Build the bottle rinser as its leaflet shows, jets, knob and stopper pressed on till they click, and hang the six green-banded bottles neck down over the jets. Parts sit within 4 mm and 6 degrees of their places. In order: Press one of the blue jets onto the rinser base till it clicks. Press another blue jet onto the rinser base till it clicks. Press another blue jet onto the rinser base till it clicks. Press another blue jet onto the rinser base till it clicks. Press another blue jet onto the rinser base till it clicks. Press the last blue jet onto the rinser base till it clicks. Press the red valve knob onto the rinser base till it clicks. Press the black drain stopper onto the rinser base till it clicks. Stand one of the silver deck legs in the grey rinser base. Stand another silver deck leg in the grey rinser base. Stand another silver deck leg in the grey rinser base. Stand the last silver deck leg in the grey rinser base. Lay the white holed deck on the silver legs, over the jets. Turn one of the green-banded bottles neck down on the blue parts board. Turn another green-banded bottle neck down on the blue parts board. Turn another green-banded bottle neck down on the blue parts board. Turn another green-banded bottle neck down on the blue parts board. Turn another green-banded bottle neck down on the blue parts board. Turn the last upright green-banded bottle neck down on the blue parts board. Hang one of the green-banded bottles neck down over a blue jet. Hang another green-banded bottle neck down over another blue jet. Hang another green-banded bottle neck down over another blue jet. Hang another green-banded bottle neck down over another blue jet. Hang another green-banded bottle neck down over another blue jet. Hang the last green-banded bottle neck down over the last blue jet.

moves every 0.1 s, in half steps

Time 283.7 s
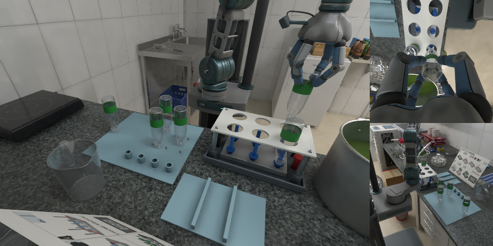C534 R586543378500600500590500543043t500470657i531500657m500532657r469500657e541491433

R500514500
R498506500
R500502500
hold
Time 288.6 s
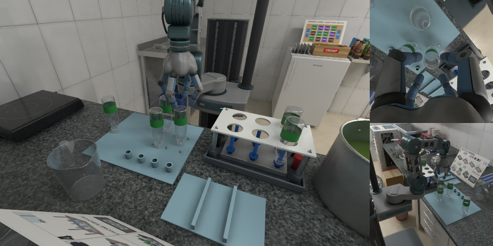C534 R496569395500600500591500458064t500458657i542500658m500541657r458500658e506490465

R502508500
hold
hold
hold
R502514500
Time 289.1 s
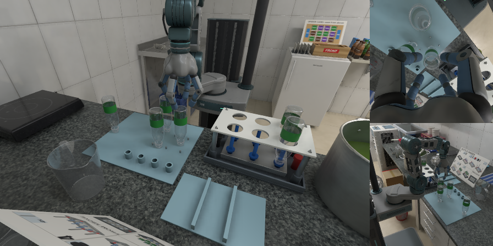C534 R496569395500600500591500459064t500458657i542500658m500541657r458500658e506490465

R504528500
R504542500
R502548500
R500542500
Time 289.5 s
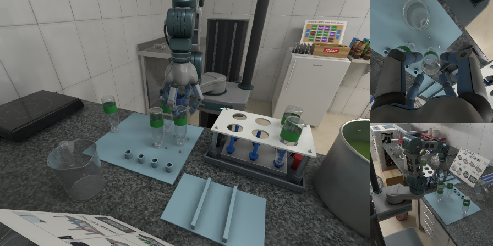C534 R496577395500600501591500459064t500458657i542500658m500541657r458500658e506490462

R500530500t500506500i494500500m500494500r506500500
R500516500t500512500i488500500m500488500r512500500
Rt500512500i488500500m500488500r512500500
Rt500512500i488500500m500488500r513500500
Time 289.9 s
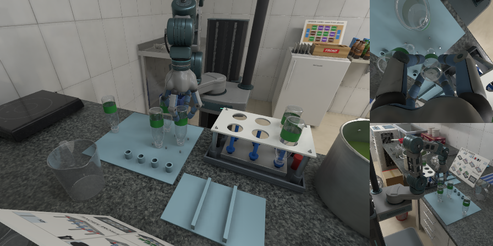C534 R496582395500600500591500459046t500468658i533500658m500533658r467500658e506490461

Rt500502499i497500499m500497499r503500499
Rt500504497i493500496m500492496r507500496
R500498500t500505496i491500495m500491495r509500495
R500484500t500505498i492500496
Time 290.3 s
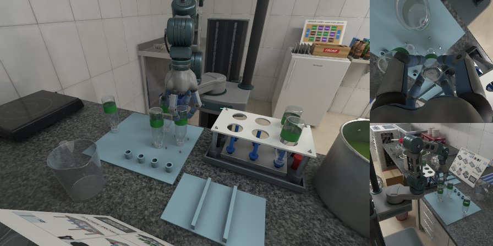C534 R496581395500600500591500459044t500469657i531500657m500532657r468500657e506490461

R502464500m500492497r508500497
R511442495500496500500
R527424489500492500500i493500498
R548406480500482500500
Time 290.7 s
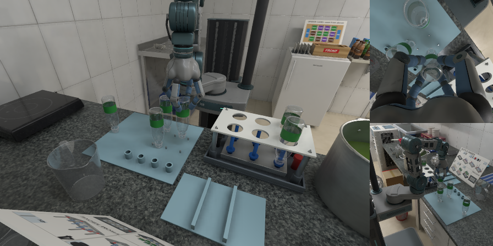C534 R499570394500600500592500461044t500469657i531500657m500531657r469500657e507490464

R565394474500474500500
R578392466502466500500
R588398463502462500500
R605424455502458500500
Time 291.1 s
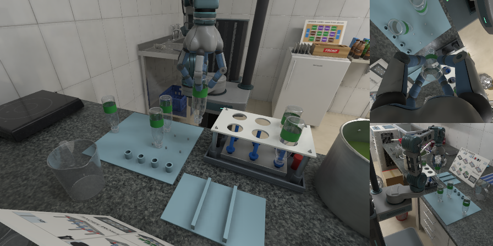C534 R514548387500600500598500482044t500469657i531500657m500531657r469500657e510490459

R619452449500456500500
R628474444500458500500
R632484445500460500500
R625488450500466500500
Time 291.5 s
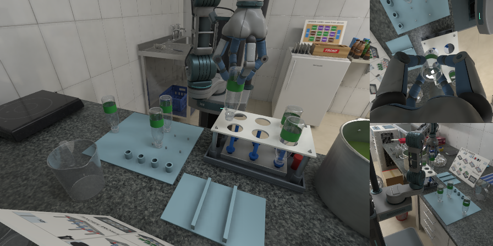C534 R540541376500600500599500512044t500469657i532500657m500531657r469500657e519490444

R609492456500474498500
R584506465500484498500
R561520474500490498500
R533526486
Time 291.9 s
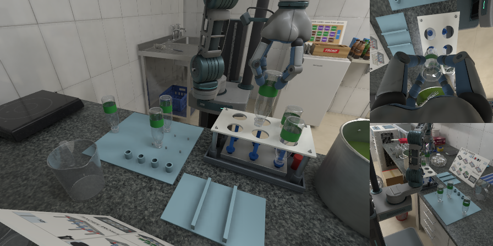C534 R558541369500600501597500526044t500469657i532500657m500531657r469500657e529491432

R512526497498498500500
R500516500
R498506500
hold
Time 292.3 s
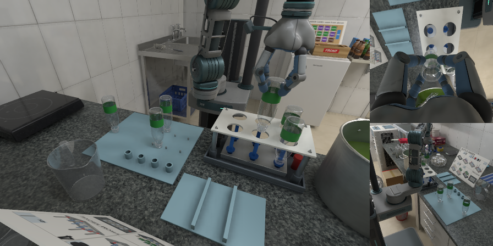C534 R560545368500600500596500527044t500469657i532500657m500531657r469500657e529491432

R500502500
hold
hold
hold
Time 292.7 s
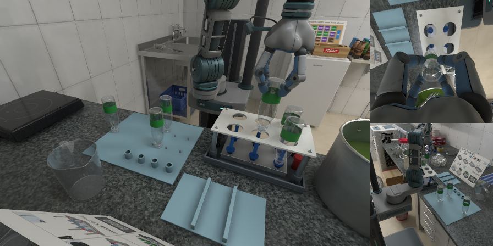C534 R560545368500600500596500527044t500469657i532500657m500531657r469500657e529491432

hold
R500516502
R498534502
R498550502
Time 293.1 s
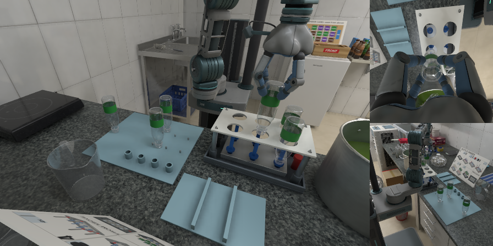C534 R560549368500600500596500527044t500469657i532500657m500531657r469500657e528491432

R500558500
R500562500
R500562500
R500558500
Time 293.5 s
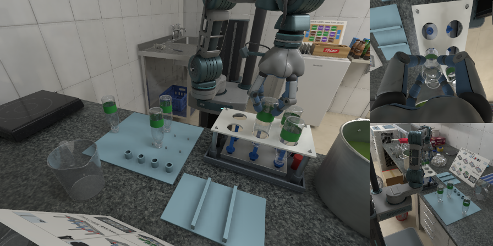C534 R560562368500600500596500527044t500469657i532500657m500531657r469500657e528492432

R500550500
R500540502
R498528502t500503499i494500498m500494498r506500498
R500516500t500501499i498500499m500498499r502500499
